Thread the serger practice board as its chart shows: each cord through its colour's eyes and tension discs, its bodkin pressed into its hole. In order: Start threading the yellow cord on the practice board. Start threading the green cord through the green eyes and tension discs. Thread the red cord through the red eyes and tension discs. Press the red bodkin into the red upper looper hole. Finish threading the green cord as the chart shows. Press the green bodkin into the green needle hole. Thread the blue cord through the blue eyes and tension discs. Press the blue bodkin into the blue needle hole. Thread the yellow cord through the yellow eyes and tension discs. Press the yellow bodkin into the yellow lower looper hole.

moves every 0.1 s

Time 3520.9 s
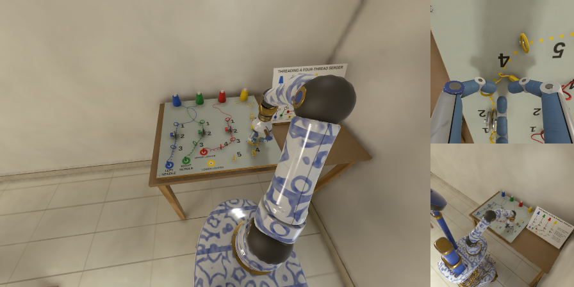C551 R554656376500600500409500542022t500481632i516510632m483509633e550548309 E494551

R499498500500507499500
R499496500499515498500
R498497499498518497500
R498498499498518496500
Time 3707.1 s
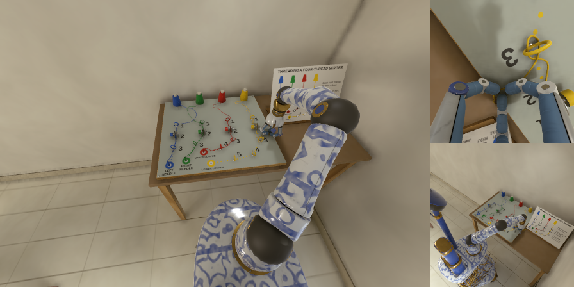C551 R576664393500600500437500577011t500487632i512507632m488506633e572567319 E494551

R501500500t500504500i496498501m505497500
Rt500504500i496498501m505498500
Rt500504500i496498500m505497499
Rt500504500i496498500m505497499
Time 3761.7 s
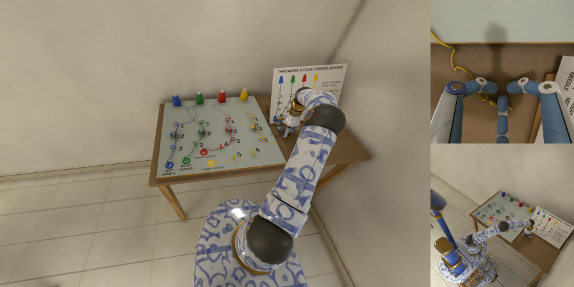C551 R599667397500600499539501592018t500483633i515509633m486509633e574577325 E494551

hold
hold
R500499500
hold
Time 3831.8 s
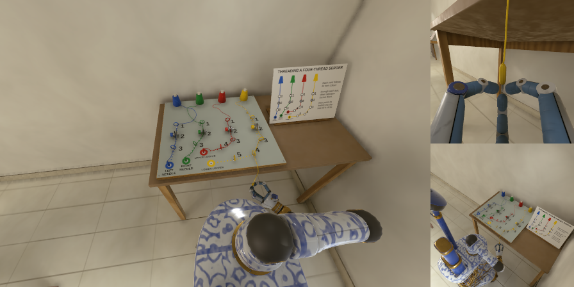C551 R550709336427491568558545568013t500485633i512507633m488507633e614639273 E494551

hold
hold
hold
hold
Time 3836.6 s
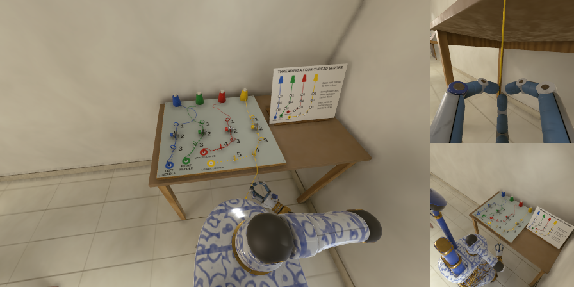C551 R550709336427491568558545568013t500485633i512507633m488507633e614639273 E494551

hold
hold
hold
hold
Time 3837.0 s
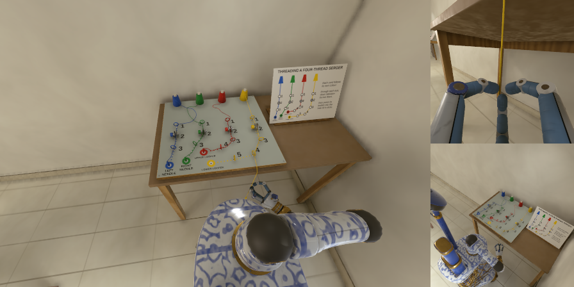C551 R550709336427491568558545568013t500485633i512507633m488507633e614639273 E494551

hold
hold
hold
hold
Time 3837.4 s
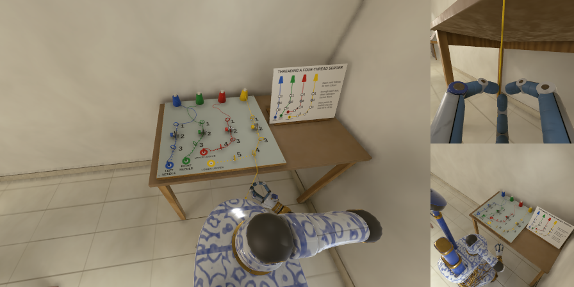C551 R550709336427491568558545568013t500485633i512507633m488507633e614639273 E494551

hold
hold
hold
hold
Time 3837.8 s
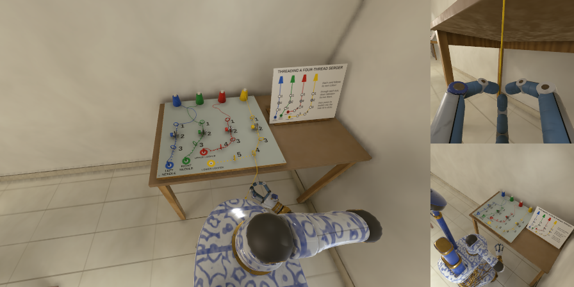C551 R550709336427491568558545568013t500485633i512507633m488507633e614639273 E494551

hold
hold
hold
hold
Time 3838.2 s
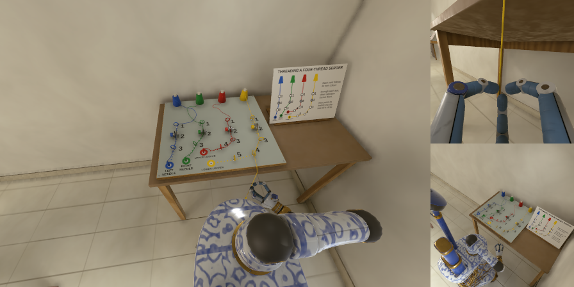C551 R550709336427491568558545568013t500485633i512507633m488507633e614639273 E494551

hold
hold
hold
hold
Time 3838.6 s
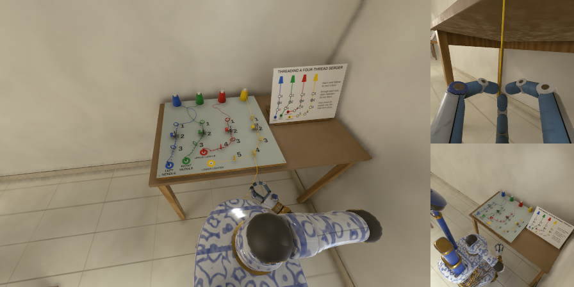C551 R550709336427491568558545568013t500485633i512507633m488507633e614639273 E494551

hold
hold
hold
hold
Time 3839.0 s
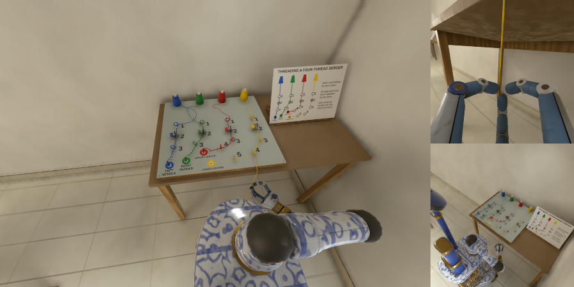C551 R550709336427491568558545568013t500485633i512507633m488507633e614639273 E494551

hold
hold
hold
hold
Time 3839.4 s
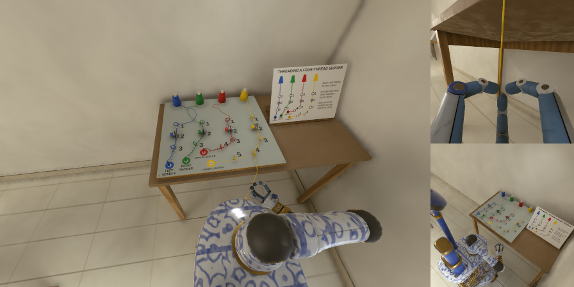C551 R550709336427491568558545568013t500485633i512507633m488507633e614639273 E494551

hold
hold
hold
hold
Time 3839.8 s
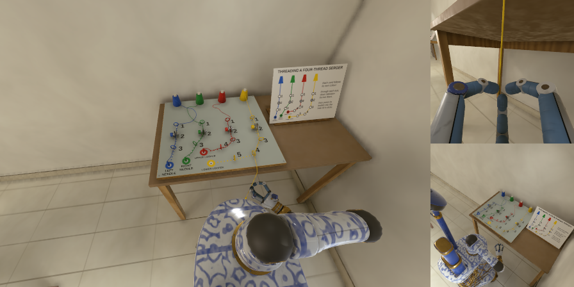C551 R550709336427491568558545568013t500485633i512507633m488507633e614639273 E494551

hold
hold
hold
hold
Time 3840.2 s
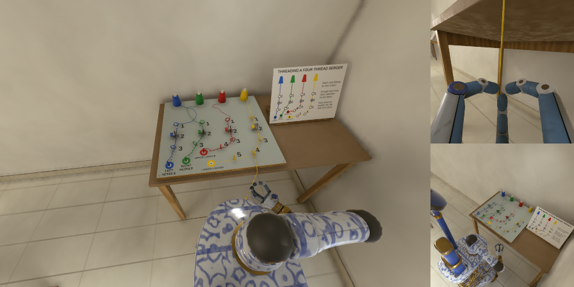C551 R550709336427491568558545568013t500485633i512507633m488507633e614639273 E494551

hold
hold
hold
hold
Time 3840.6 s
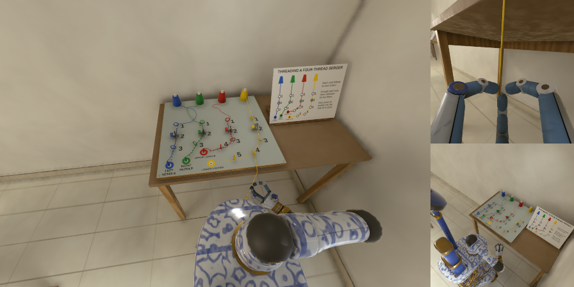C551 R550709336427491568558545568013t500485633i512507633m488507633e614639273 E494551

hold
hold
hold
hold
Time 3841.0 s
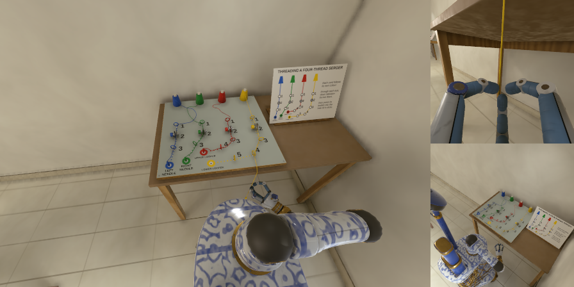C551 R550709336427491568558545568013t500485633i512507633m488507633e614639273 E494551

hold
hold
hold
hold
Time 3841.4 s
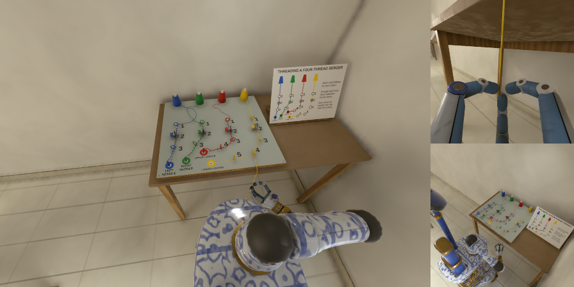C551 R550709336427491568558545568013t500485633i512507633m488507633e614639273 E494551

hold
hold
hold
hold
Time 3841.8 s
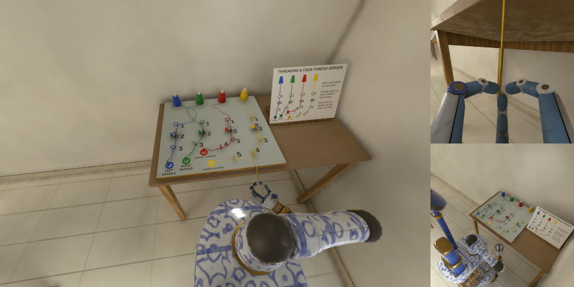C551 R550709336427491568558545568013t500485633i512507633m488507633e614639273 E494551

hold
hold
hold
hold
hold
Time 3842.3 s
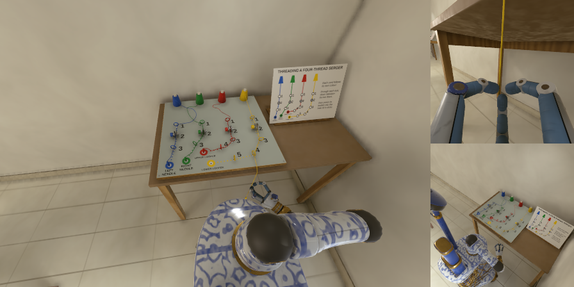C551 R550709336427491568558545568013t500485633i512507633m488507633e614639273 E494551

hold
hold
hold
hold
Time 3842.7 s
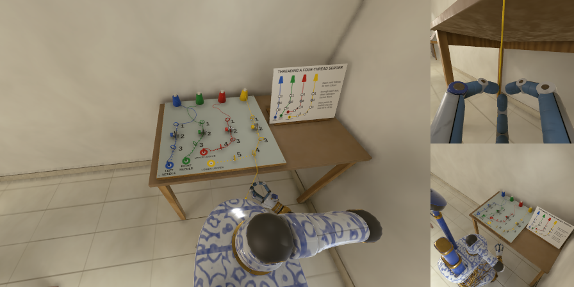C551 R550709336427491568558545568013t500485633i512507633m488507633e614639273 E494551

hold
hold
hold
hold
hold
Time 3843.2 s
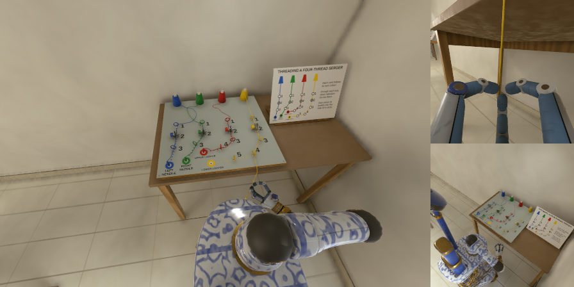C551 R550709336427491568558545568013t500485633i512507633m488507633e614639273 E494551

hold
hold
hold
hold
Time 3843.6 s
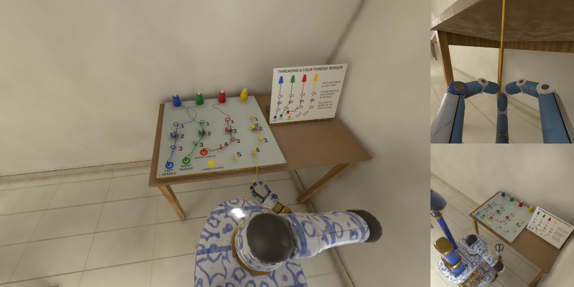C551 R550709336427491568558545568013t500485633i512507633m488507633e614639273 E494551

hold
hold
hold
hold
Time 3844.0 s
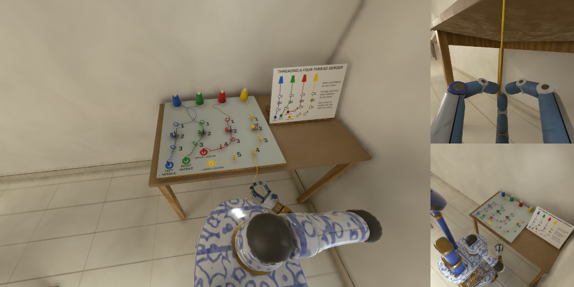C551 R550709336427491568558545568013t500485633i512507633m488507633e614639273 E494551

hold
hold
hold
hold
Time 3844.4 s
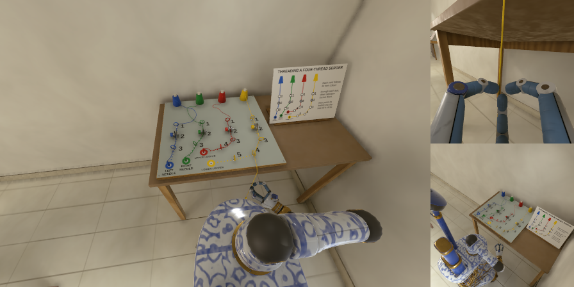C551 R550709336427491568558545568013t500485633i512507633m488507633e614639273 E494551

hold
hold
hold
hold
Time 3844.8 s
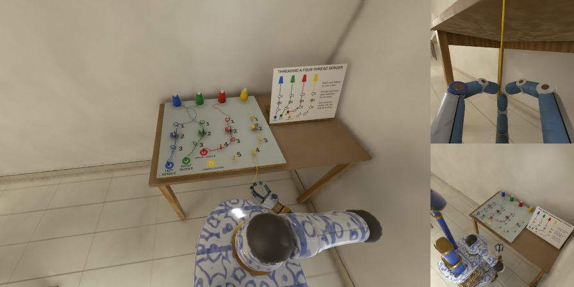C551 R550709336427491568558545568013t500485633i512507633m488507633e614639273 E494551

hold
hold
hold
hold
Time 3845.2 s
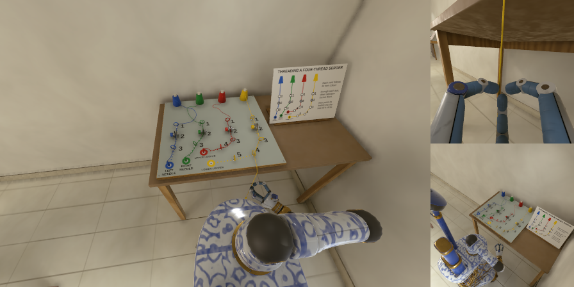C551 R550709336427491568558545568013t500485633i512507633m488507633e614639273 E494551

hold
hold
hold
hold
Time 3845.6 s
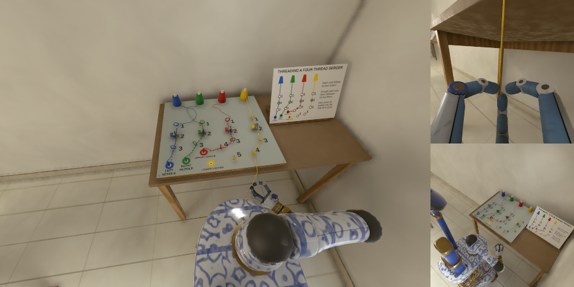C551 R550709336427491568558545568013t500485633i512507633m488507633e614639273 E494551

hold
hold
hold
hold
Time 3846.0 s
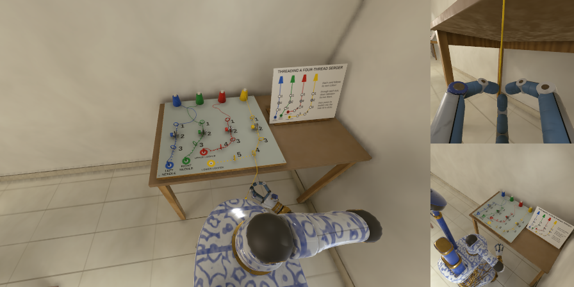C551 R550709336427491568558545568013t500485633i512507633m488507633e614639273 E494551

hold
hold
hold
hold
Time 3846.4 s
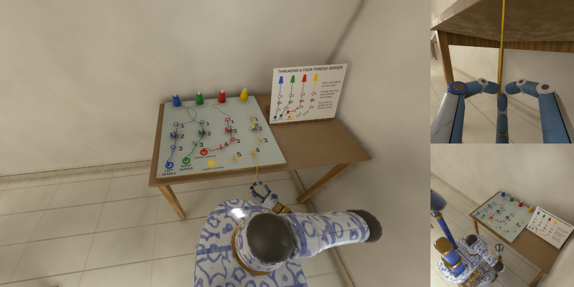C551 R550709336427491568558545568013t500485633i512507633m488507633e614639273 E494551

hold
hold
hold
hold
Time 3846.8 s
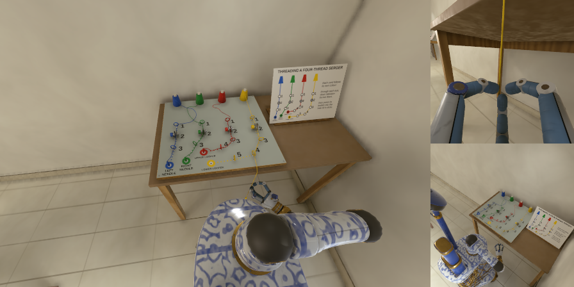C551 R550709336427491568558545568013t500485633i512507633m488507633e614639273 E494551

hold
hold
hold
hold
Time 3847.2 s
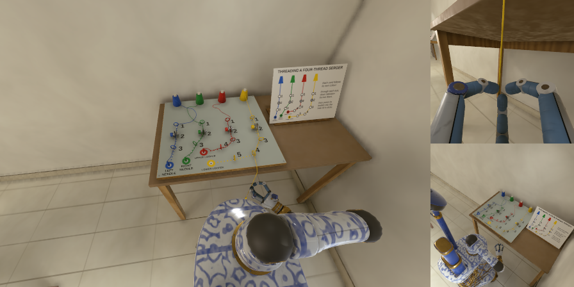C551 R550709336427491568558545568013t500485633i512507633m488507633e614639273 E494551

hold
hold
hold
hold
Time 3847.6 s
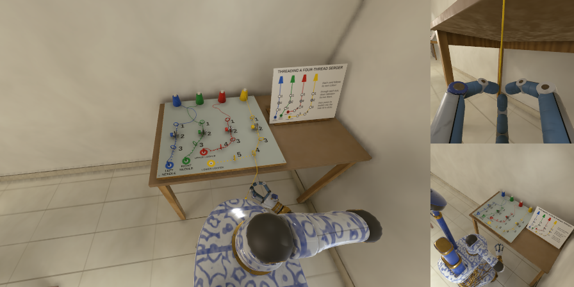C551 R550709336427491568558545568013t500485633i512507633m488507633e614639273 E494551

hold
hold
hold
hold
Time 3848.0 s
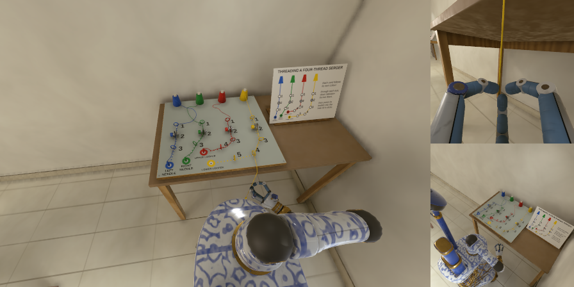C551 R550709336427491568558545568013t500485633i512507633m488507633e614639273 E494551

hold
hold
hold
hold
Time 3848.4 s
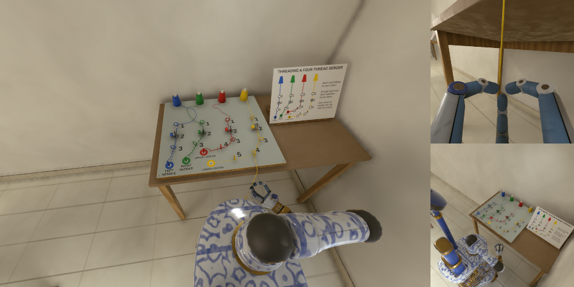C551 R550709336427491568558545568013t500485633i512507633m488507633e614639273 E494551

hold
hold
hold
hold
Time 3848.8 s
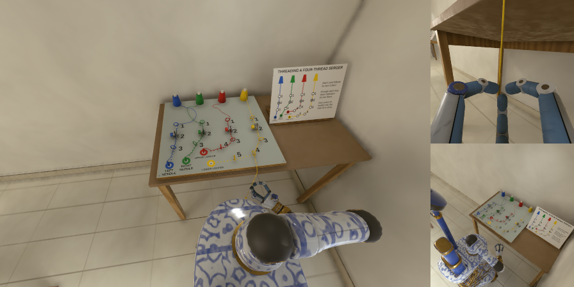C551 R550709336427491568558545568013t500485633i512507633m488507633e614639273 E494551

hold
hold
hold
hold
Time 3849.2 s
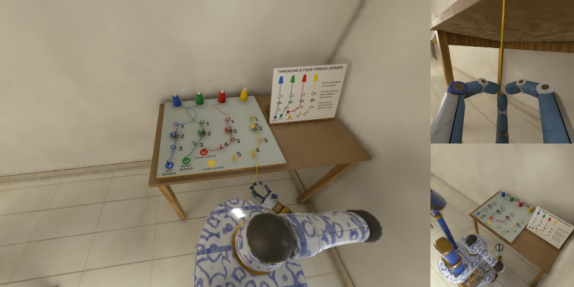C551 R550709336427491568558545568013t500485633i512507633m488507633e614639273 E494551

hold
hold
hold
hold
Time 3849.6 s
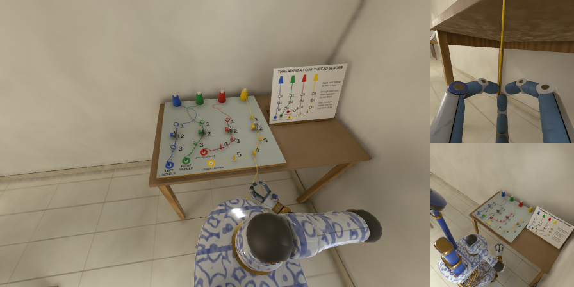C551 R550709336427491568558545568013t500485633i512507633m488507633e614639273 E494551

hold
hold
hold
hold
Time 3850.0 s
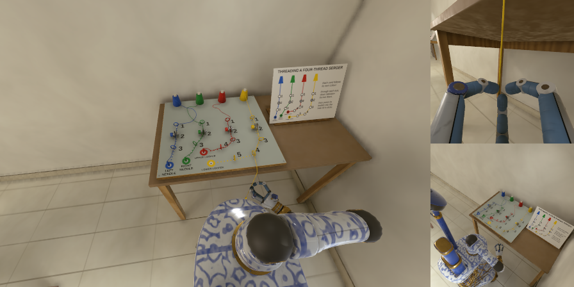C551 R550709336427491568558545568013t500485633i512507633m488507633e614639273 E494551

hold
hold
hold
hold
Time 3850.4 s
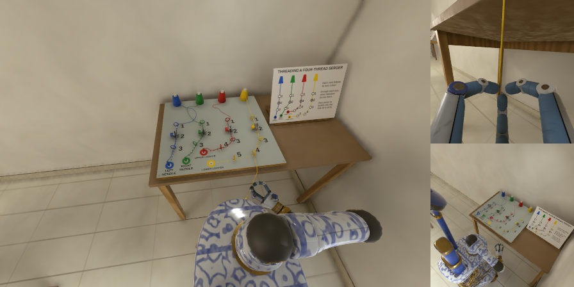C551 R550709336427491568558545568013t500485633i512507633m488507633e614639273 E494551

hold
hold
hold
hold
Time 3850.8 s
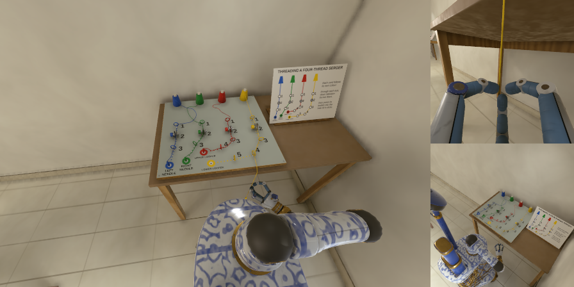C551 R550709336427491568558545568013t500485633i512507633m488507633e614639273 E494551

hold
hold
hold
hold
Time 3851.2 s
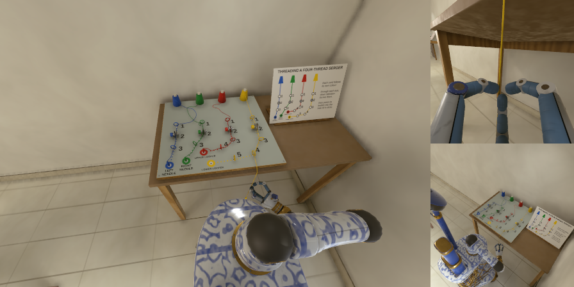C551 R550709336427491568558545568013t500485633i512507633m488507633e614639273 E494551

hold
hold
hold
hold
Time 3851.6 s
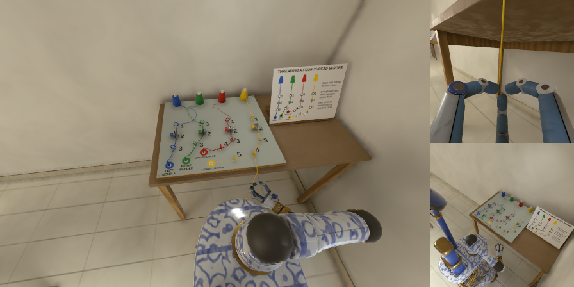C551 R550709336427491568558545568013t500485633i512507633m488507633e614639273 E494551

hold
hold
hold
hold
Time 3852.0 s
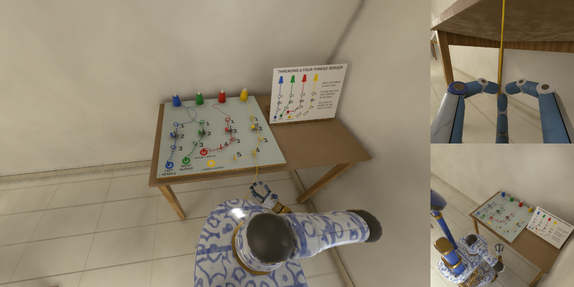C551 R550709336427491568558545568013t500485633i512507633m488507633e614639273 E494551

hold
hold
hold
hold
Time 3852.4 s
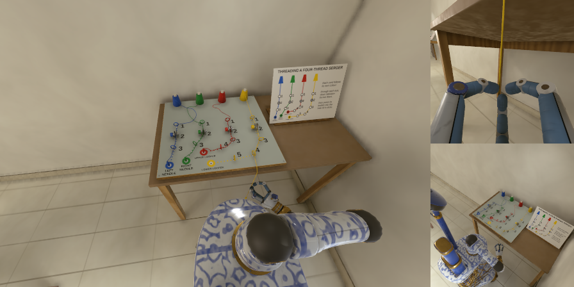C551 R550709336427491568558545568013t500485633i512507633m488507633e614639273 E494551

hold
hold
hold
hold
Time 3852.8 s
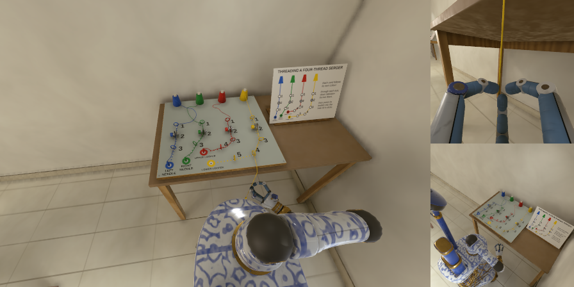C551 R550709336427491568558545568013t500485633i512507633m488507633e614639273 E494551

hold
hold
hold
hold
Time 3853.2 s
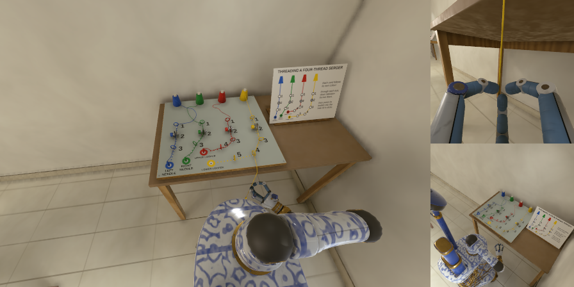C551 R550709336427491568558545568013t500485633i512507633m488507633e614639273 E494551

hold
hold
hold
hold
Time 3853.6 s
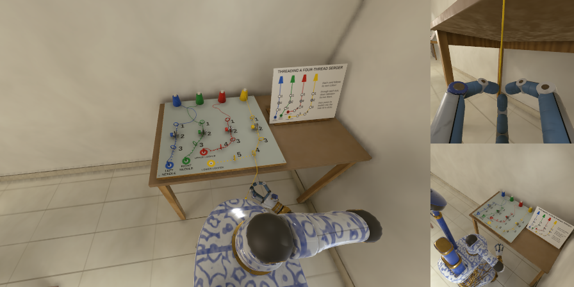C551 R550709336427491568558545568013t500485633i512507633m488507633e614639273 E494551

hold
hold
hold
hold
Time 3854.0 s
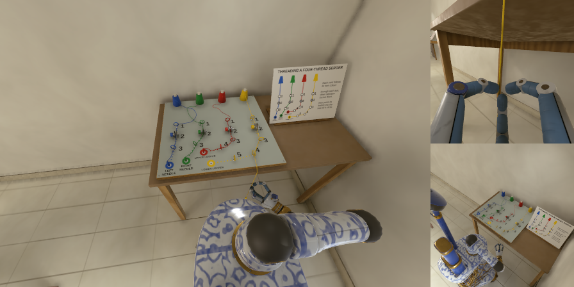C551 R550709336427491568558545568013t500485633i512507633m488507633e614639273 E494551

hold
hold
R500500499
R501500499
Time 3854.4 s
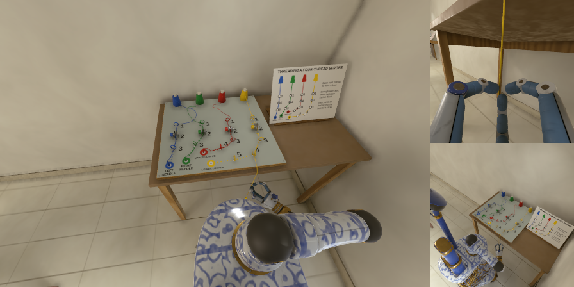C551 R550709336427491568558545568013t500485633i512507633m488507633e614639273 E494551

R501500499
R501500499
R501500499
hold
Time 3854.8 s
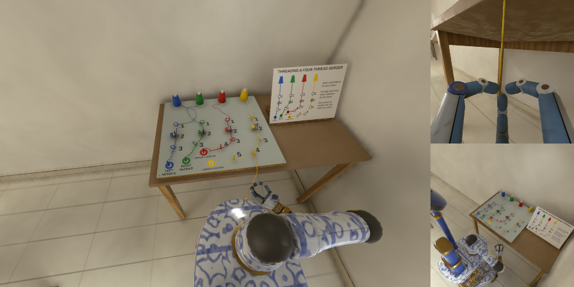C551 R551709335427491568558545568013t500485633i512507633m488507633e614639273 E494551

R501500500
R501500499
R501500499
hold
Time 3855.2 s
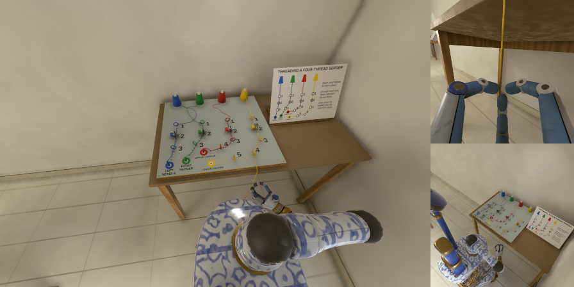C551 R551710335427491568558545568013t500485633i512507633m488507633e614639273 E494551

R501500499
hold
R501500499
hold
R501500500
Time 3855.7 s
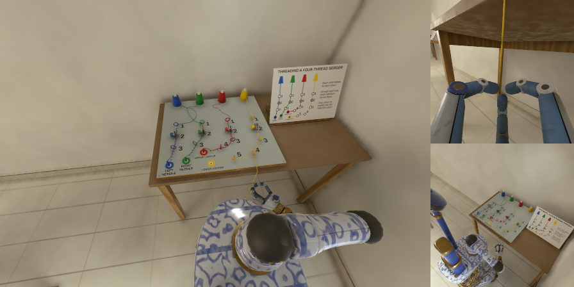C551 R551710335427491568558545568013t500485633i512507633m488507633e614639273 E494551

R501500500
R502500499t500498500i502501500m498501500
R504500496t500494500i505503500m494503500
R507501493499501499500t500495499i505503500m495503500
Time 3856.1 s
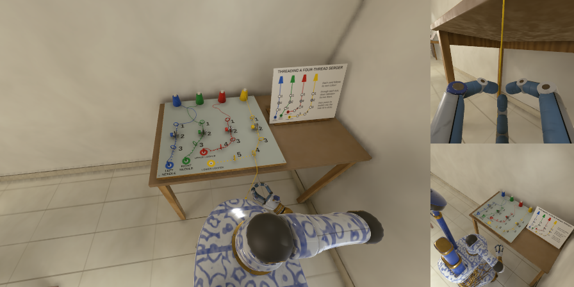C551 R552710334427491568558545568017t500483633i514508633m486508633e614638272 E494551

R511502489497501498500m496502500
R513504487496501497500
R513510488494501495500
R512515490492502493500
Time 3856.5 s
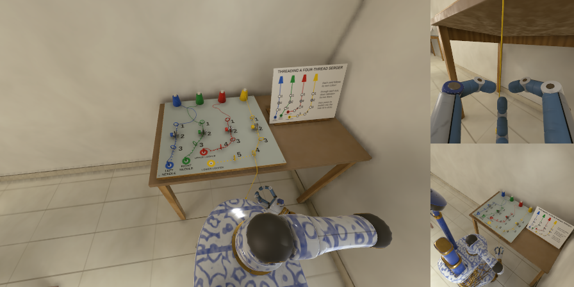C551 R558712329428499570561546564025t500480632i517510633m482510633e616635269 E494551

R509519492490502493500
R505522495490502492500
R502525497490502492500
R501526498490502492500
